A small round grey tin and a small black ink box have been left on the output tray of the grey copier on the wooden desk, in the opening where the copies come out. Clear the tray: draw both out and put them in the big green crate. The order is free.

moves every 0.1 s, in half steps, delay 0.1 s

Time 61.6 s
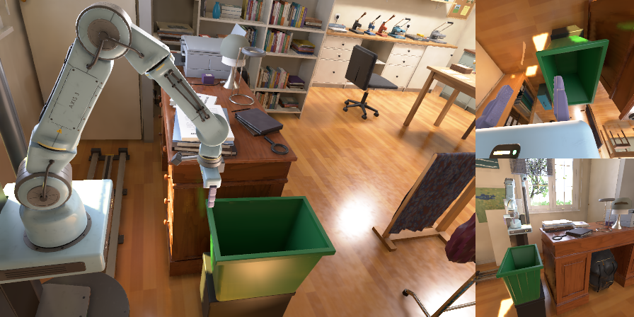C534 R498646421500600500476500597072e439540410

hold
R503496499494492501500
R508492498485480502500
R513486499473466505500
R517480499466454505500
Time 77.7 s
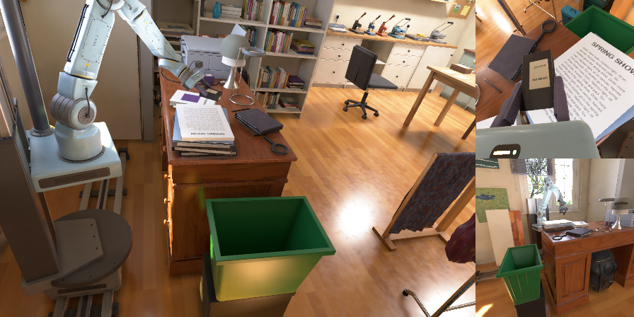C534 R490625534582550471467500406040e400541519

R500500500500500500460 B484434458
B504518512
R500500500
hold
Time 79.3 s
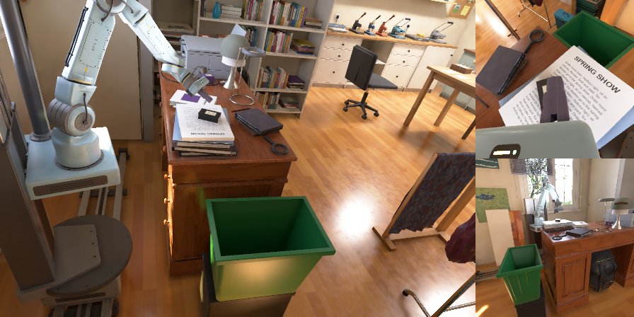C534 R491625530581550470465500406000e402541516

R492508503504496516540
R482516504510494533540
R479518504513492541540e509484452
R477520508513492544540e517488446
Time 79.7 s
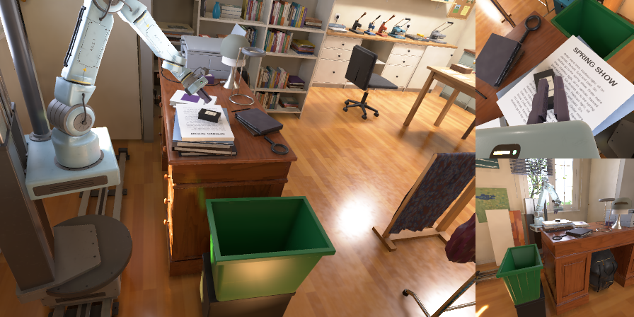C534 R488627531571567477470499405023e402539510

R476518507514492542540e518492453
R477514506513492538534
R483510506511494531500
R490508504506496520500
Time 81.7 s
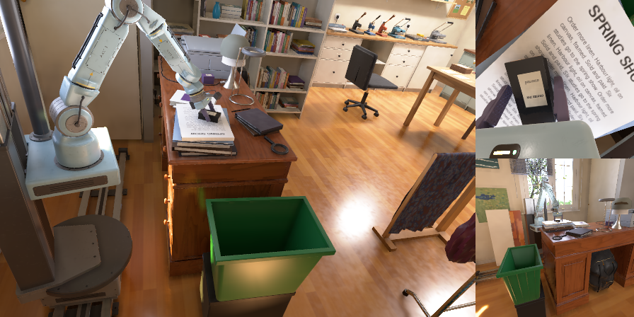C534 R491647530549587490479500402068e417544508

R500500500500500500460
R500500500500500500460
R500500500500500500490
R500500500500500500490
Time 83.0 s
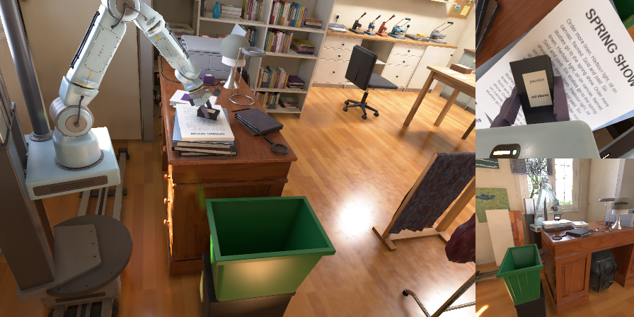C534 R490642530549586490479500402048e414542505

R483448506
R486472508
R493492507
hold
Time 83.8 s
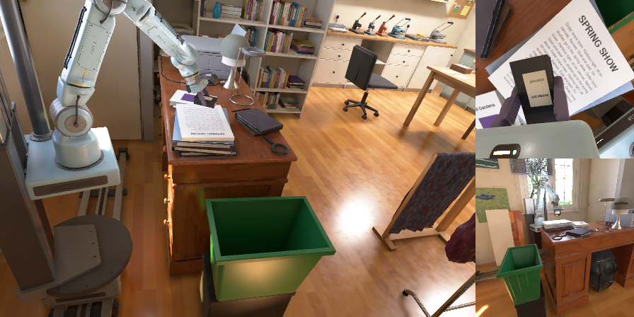C534 R486630531549587489479500402048e408538500

B495479486
B492468478
B492458471
B491449466
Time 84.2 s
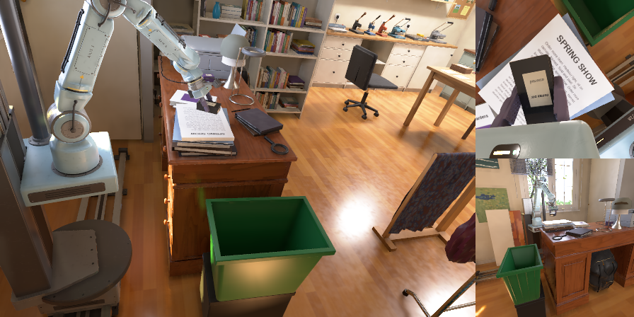C534 R493630511548587486473500404048e413538484

B490443462
B492440460
B494438459
B495438459
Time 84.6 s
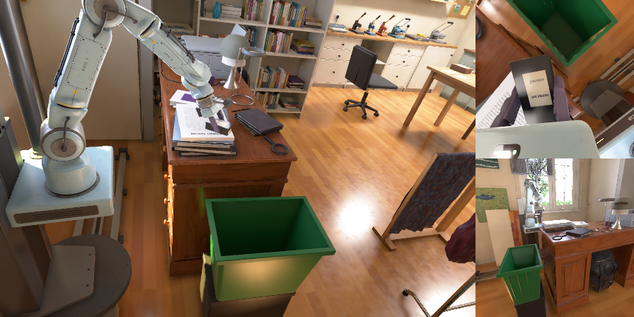C534 R505631470546587481462500408048e422538453

B497441460
B500446464
B501453469
B501463475
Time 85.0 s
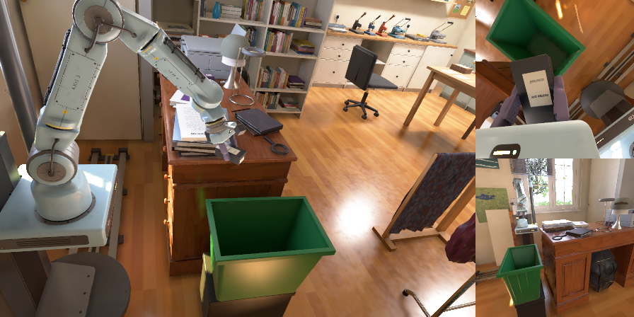C534 R514631431544587476452500412048e430538424

B502473481
B502485489
hold
hold
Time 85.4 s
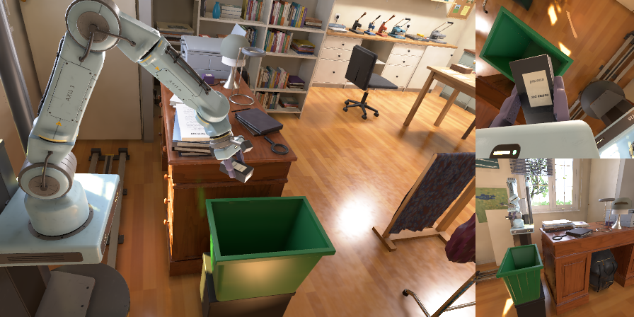C534 R517630418543587474448500414048e432538414

hold
hold
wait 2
R500502500
R500508500e500508500
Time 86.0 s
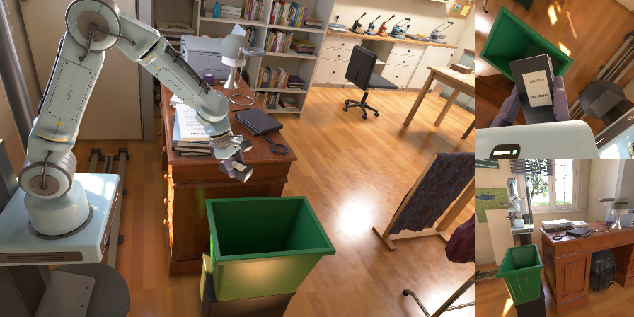C534 R517630419543587474448500414048e432538415

R500520500e500522500
R500532500e498534499
R500542500e502542501
R500552500e505544503
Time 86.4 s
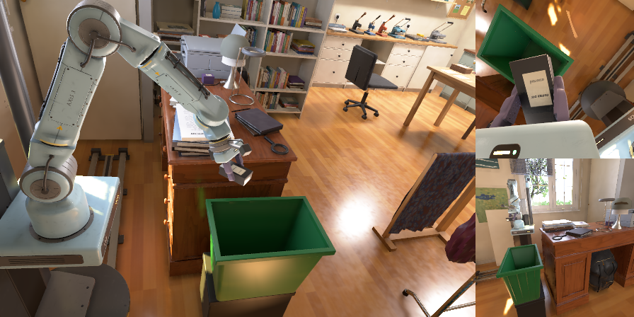C534 R517636419543587474448500414048e433544415

R500550500e504542502
R500542500e500540500
R500538500e498540499
R500540500e498542499
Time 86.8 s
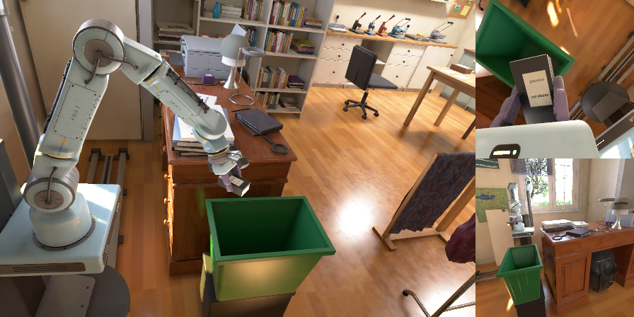C534 R517646419543587474448500414048e433554415

R500544500e500542500
R500540500e498540499
R500540500e500540500
R500538500e498540499
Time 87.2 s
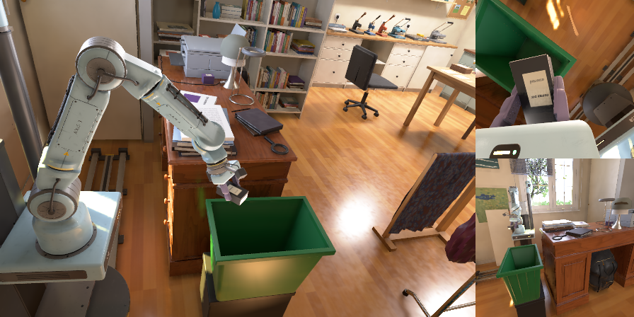C534 R517655419543587474448500414048e433563415

R500540500e498542499
R500542500e500542500
R500542500e500540500
R500536500e496538498
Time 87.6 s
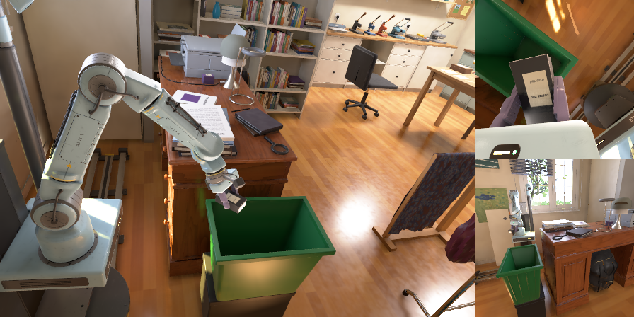C534 R517665419543587474448500414048e433572415

R499526502e491536496
R499512502e493520496
hold
hold
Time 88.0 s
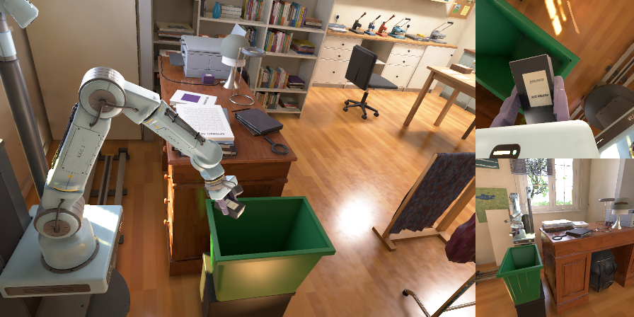C534 R517669419543587474449500414048e432577414

hold
hold
R512508508508516502500
R527518518516534503500
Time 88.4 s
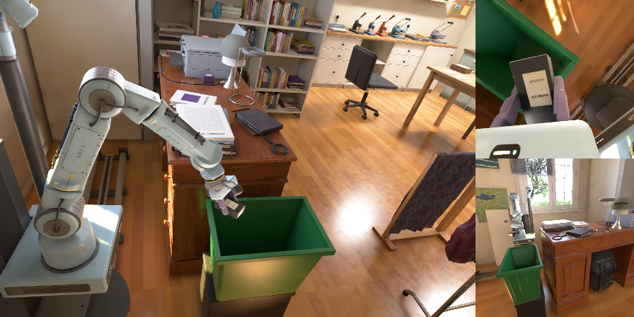C534 R517669419542587474447501415048e434577415

R540528528524548505500
R544530533530556506500
R549532537532560507500
R549532537530562506500
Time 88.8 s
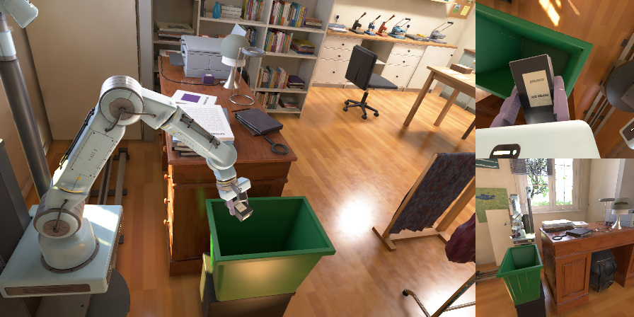C534 R526675426529593478419512442048e448584418

R550532538530562506500
R550532538532560507500
R550534538533562505500
R550538538531562504500
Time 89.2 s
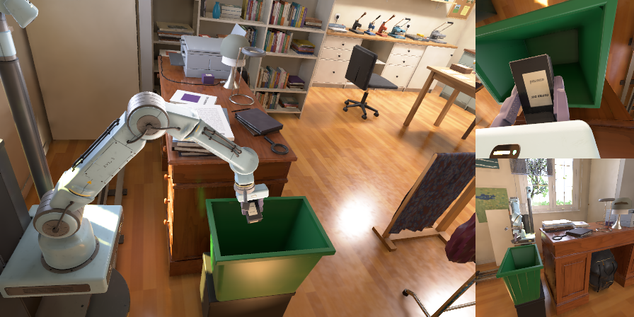C534 R537682434516598490402515489048e461595420

R552546539530562506500
R552558539532560507500
R550580535530556506500
R543600530527550504500
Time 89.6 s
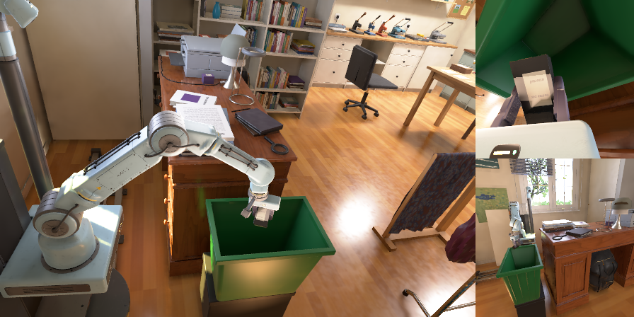C534 R548693443511599508407507537048e474609421

R528618520517534502500
R514626511509518500500
R505628504
R500630500501502498500
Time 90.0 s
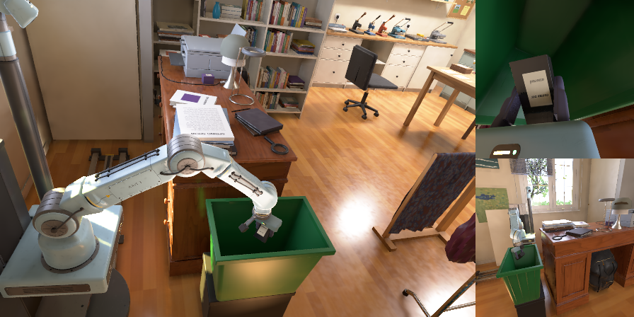C534 R554719447511598517418499557048e485625421

R498632499
R498630499
R498624499e526588510
R498618499
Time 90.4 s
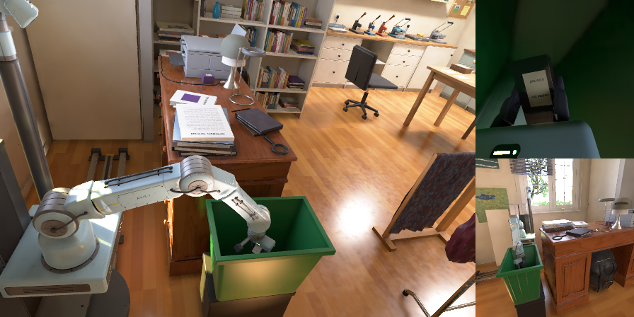C534 R554747447511598517419499558048e492644423

R497614501
R498606499
R498588499
R498566499
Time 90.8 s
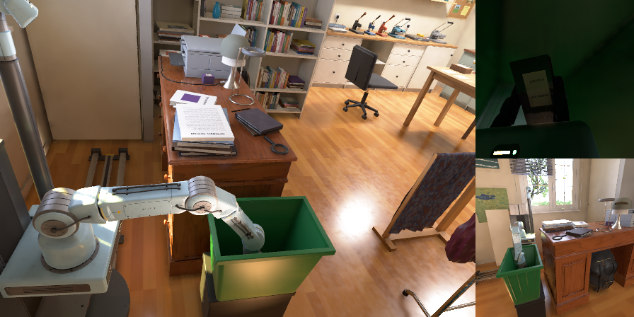C534 R554772447511598517418500558048e495664423

R500550500
R500538500
R500520500
hold
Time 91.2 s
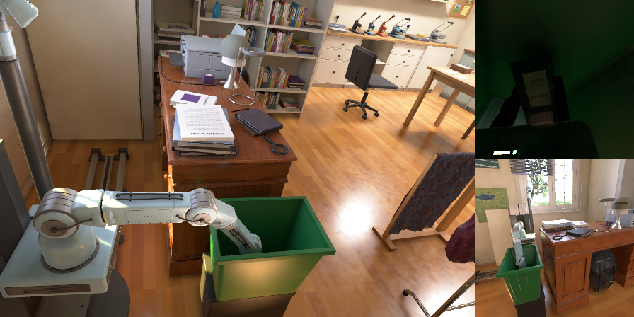C534 R553782447512598517418500558048e495672423

hold
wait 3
R499500502
hold
hold
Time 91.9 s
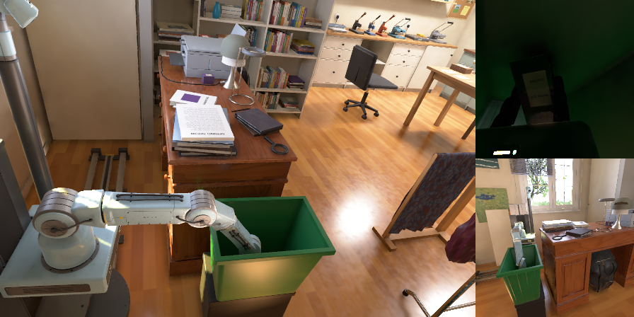C534 R553782447512598517418500558048e495672424

hold
R500500500500500500523
hold
hold
hold
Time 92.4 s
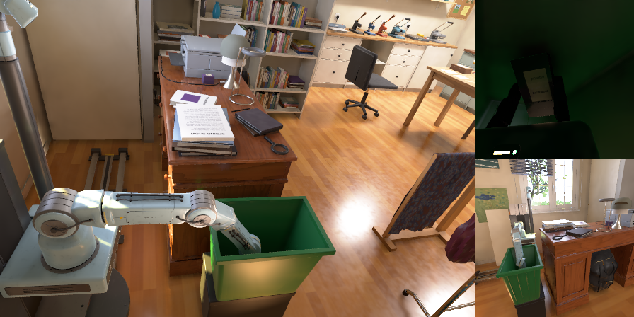C534 R553782447512598517418500558065e495672424

hold
hold
R496488503
R493466505
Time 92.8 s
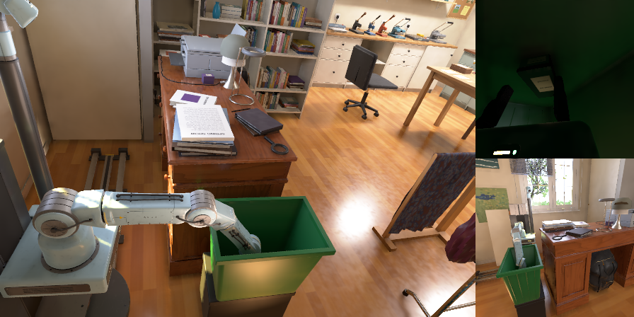C534 R553782447512598517418500558071e495671424

R496438505
R500414500
R504394497
R506380496499500502500
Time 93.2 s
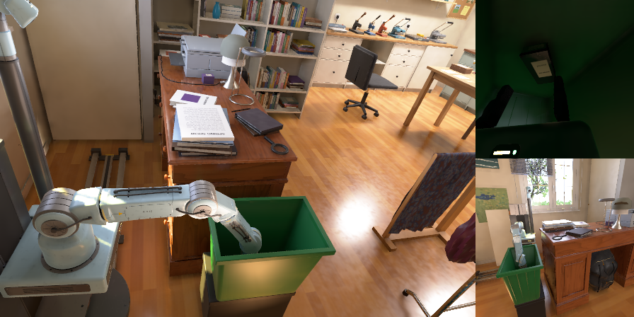C534 R553767448512598517418500558071e494654423

R506374496
R503374499
R501374498
R502374501
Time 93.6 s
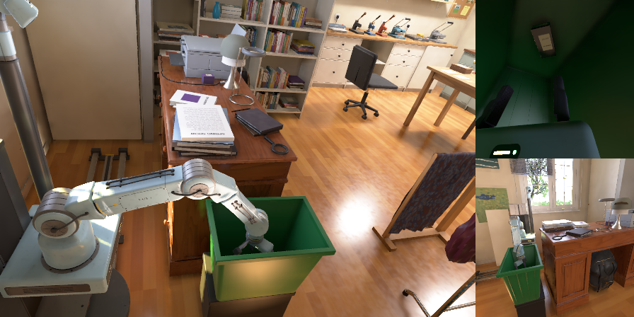C534 R553739447512598516418500558071e488633422

R502374501
R500372500499498502500e461428503
R495374496496494500500
R491374491487488498500
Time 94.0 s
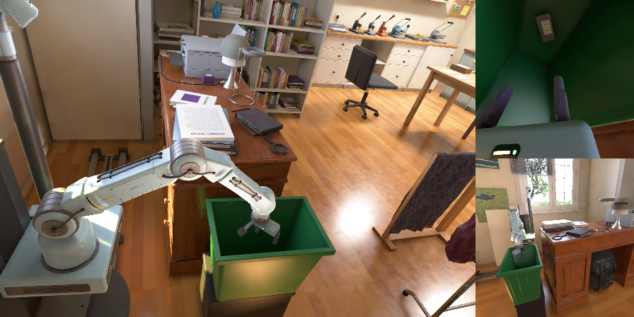C534 R553712447511598516418500557071e480617422

R484376483475480497500
R475380479464472496500
R469386472456466494500
R467396466450460493500
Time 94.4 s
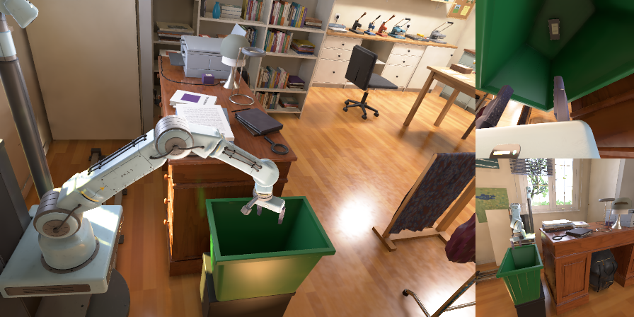C534 R549685443514599498410513541071e467602427

R465406467445458493500
R465414467445456493500
R465418467445456493500
R465418467445458493500
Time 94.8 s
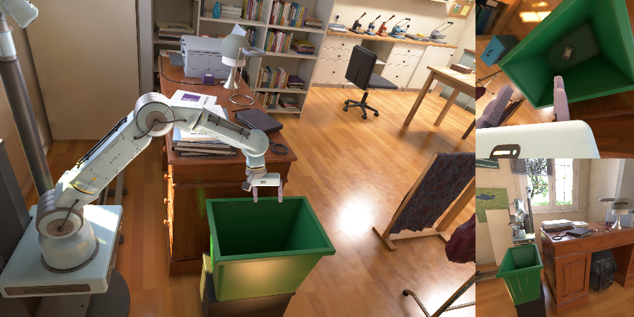C534 R541665435525591467404528503071e452591432

R466414470444456491500
R468416469446456492500
R468418471445458493500
R465414472445458493500
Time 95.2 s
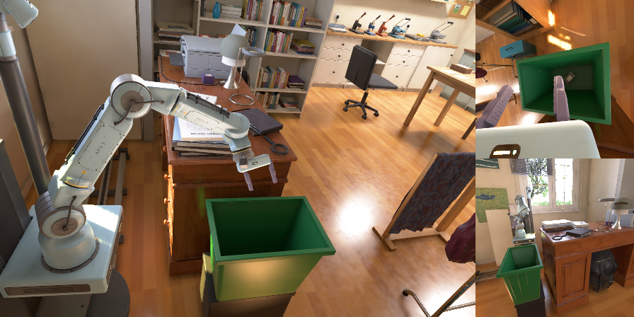C534 R533646428545570445412526461071e436582432

R466414474448458492500
R466414474446458492500
R472428480454464493500
R478444485464472496500
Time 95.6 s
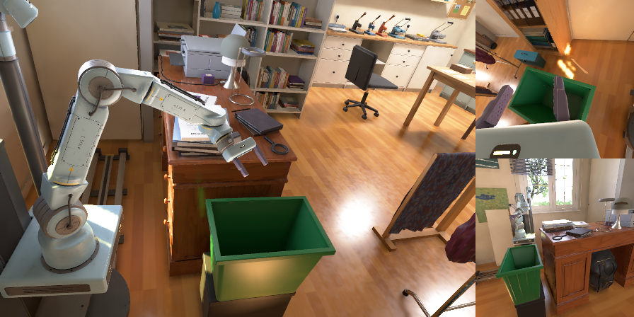C534 R526628422567544440430509429071e420574425

R487464491478484496500
R495486497490494497500
hold
hold
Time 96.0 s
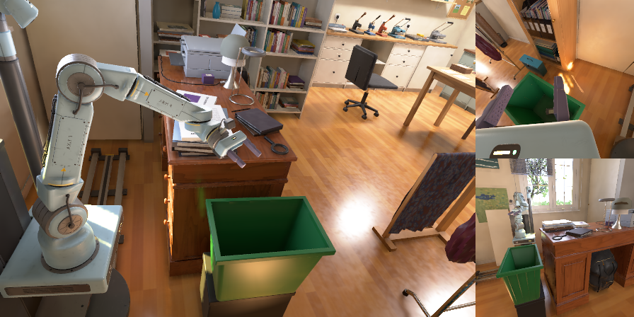C534 R523622421574534442439500421071e417573422

B500502501
B499505502
B499509505
B499513508
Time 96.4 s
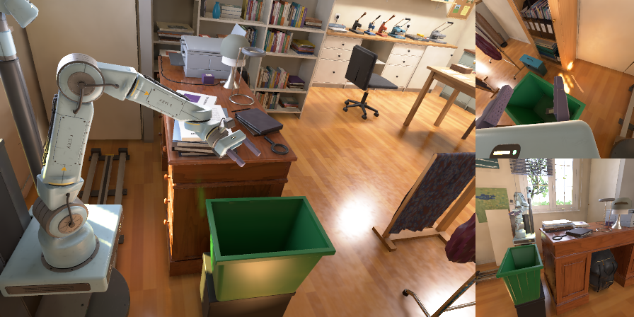C534 R523622423575534443439500421071e416573424

R502500501 B498517511
B498522513
B498527515
B498531517
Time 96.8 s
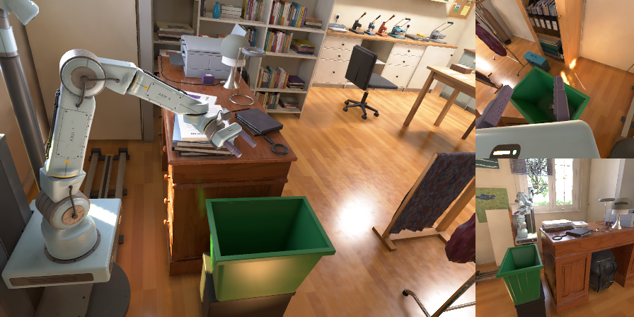C534 R520622438577534446442500418071e413573434

B498535520
B498539522
B498544525
B499547527
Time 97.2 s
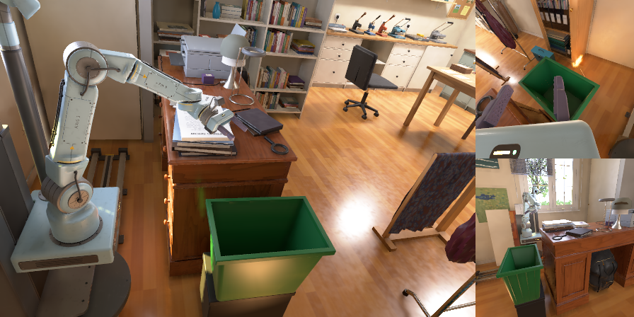C534 R513622464580534451448500415071e407573453

B501551528
B502554530
B502559532
B504561533
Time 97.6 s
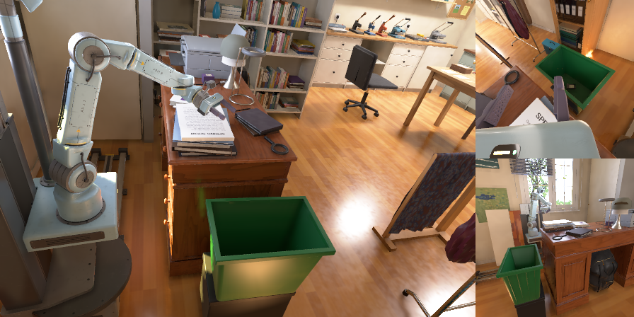C534 R504622500584534458456500410071e399573479

B507563534
B508567536
B510569537
B513569538
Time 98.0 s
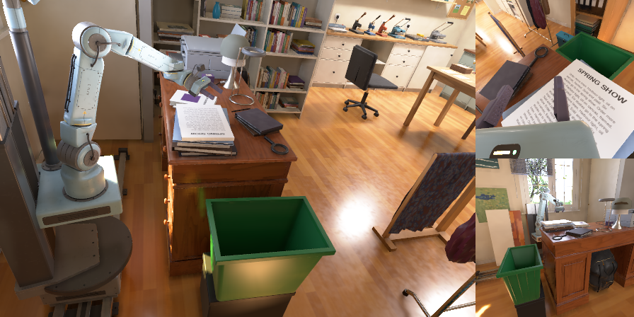C534 R491622542588534468466500406071e389573510

B515571539
B517571539
B519571539
B521572540
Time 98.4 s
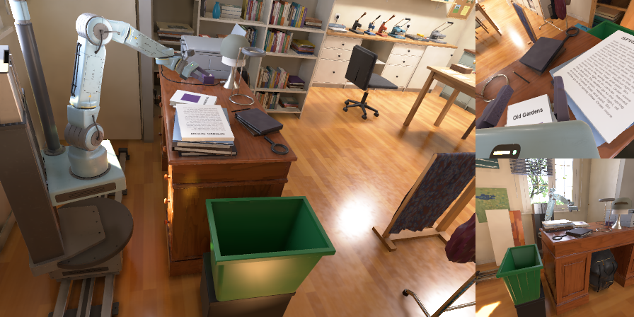C534 R474622588592534478477500403071e377573544

B524571540
B527570539
B527567538
B529566539
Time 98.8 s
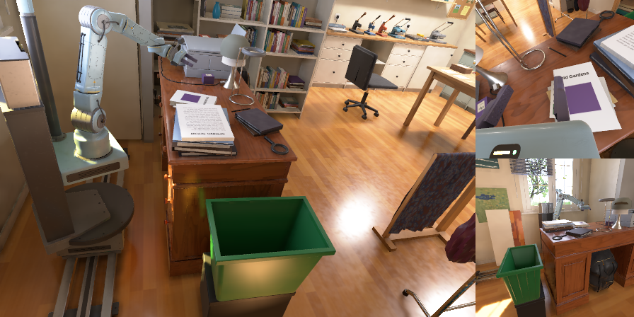C534 R456622634593534489489500401071e365573579

B530562538
B531560536
B532558535
B531554534
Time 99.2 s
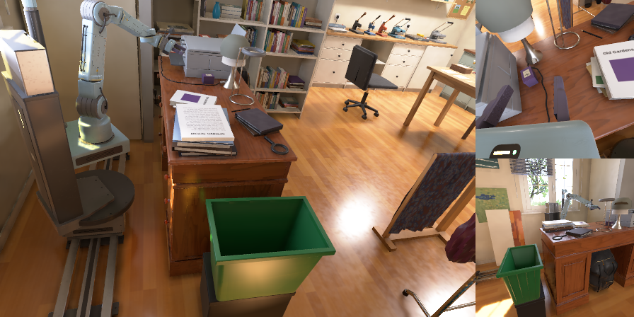C534 R438622675594534500500500400071e353573610

B531551533
B532548532
B531543529
B529540528
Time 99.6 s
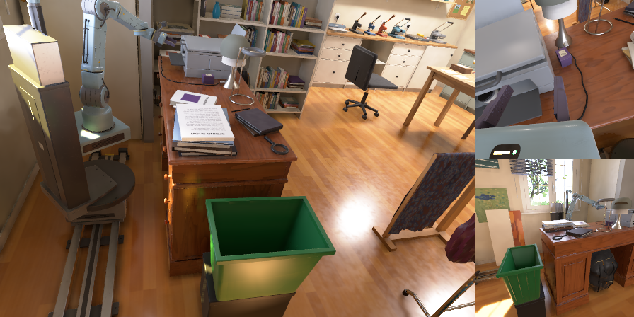C534 R421622708594534509510500400071e343573636

B528537526
B527534524
B524529521
B522525519
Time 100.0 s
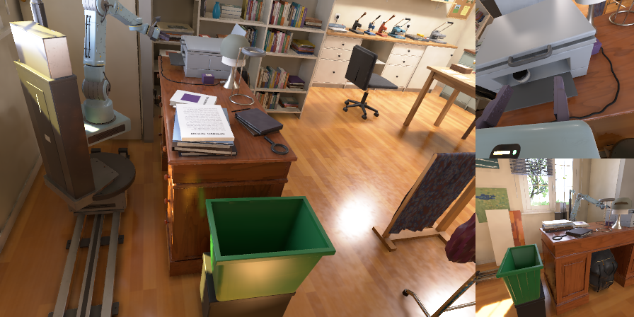C534 R408622733593534516517500401071e336573654

B520522517
B517519515
B514515513
B511512510
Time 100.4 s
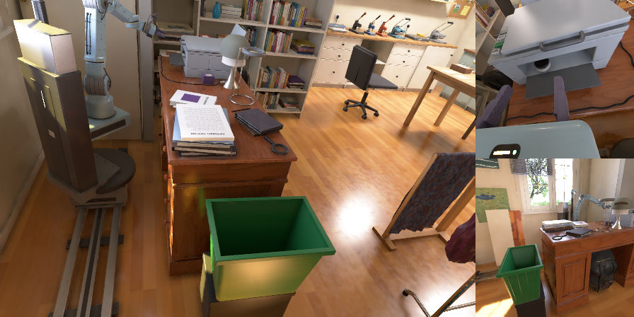C534 R400622748592534520522500402071e331573666

B508508506
B506505504
hold
hold
